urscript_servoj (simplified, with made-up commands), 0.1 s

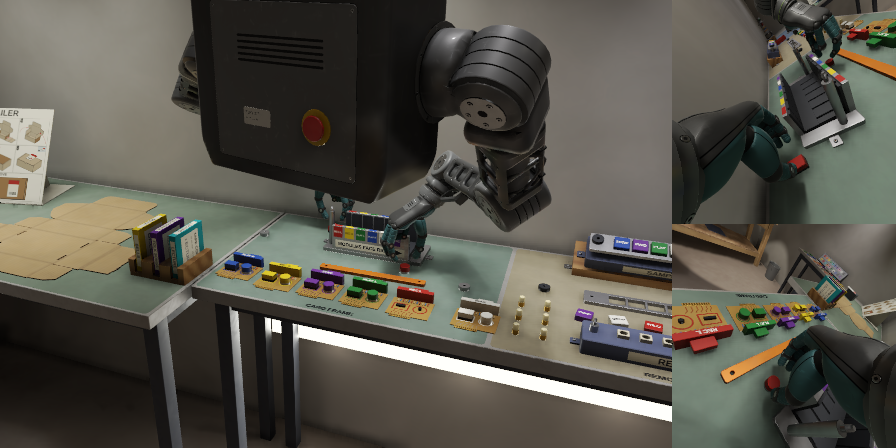R joints 42 -4 -57 53 70 -85 -94, 439 98 46, 0 0 -100, -71 70 0, 36, tips 15 21 125, 24 73 125, 6 72 125, -10 40 66. L joints 55 57 -87 63 138 -47 -93, 539 382 48, 4 -9 -100, -40 91 -10, 33, tips 15 -23 124, 24 -71 126, 6 -70 125, -10 -40 66. Torso joints 440. Base. Camera -686 -541 650, 74 55 -38, 60 -80 0
right: servoj([0.7375, -0.0671, -0.9918, 0.9325, 1.2161, -1.4749, -1.6340])
right: rq_move(159)
right: set_thumb([0.015, 0.021, 0.125])
right: set_index([0.024, 0.073, 0.125])
right: set_middle([0.006, 0.072, 0.125])
right: set_ring([-0.010, 0.040, 0.066])
left: servoj([0.9625, 1.0019, -1.5173, 1.1006, 2.4023, -0.8275, -1.6307])
left: rq_move(167)
left: set_thumb([0.015, -0.023, 0.124])
left: set_index([0.024, -0.071, 0.126])
left: set_middle([0.006, -0.070, 0.125])
left: set_ring([-0.010, -0.040, 0.066])
set_torso([0.440])
set_base([0.000, 0.000, 0.0000])

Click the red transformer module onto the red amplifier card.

right: servoj([0.7399, -0.0733, -0.9971, 0.9085, 1.2225, -1.4665, -1.6466])
right: rq_move(167)
right: set_thumb([0.015, 0.024, 0.125])
right: set_index([0.024, 0.071, 0.125])
right: set_middle([0.006, 0.070, 0.125])
right: set_ring([-0.010, 0.041, 0.066])
left: servoj([0.9635, 1.0025, -1.5178, 1.1016, 2.4010, -0.8267, -1.6291])
left: set_thumb([0.015, -0.023, 0.123])
left: set_ring([-0.010, -0.041, 0.065])
